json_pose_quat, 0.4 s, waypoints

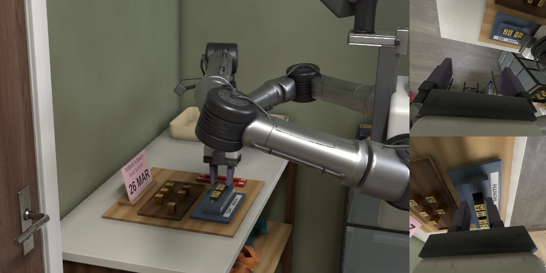R 520 -187 85, 0 0 -100, -100 2 0, 34. L 479 3 297, 0 0 -100, 0 -100 0, 94. Camera 91 1529 815, 25 -91 -32, -96 -27 1
{"right": {"position": [0.520, -0.187, 0.085], "rotation": [0.000, -0.699, 0.715, 0.001], "gripper": 0.034}, "left": {"position": [0.479, 0.003, 0.297], "rotation": [0.000, 1.000, 0.000, 0.000], "gripper": 0.094}}

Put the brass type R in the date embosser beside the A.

{"right": {"position": [0.675, -0.196, 0.084], "rotation": [-0.001, -0.699, 0.715, 0.001]}}
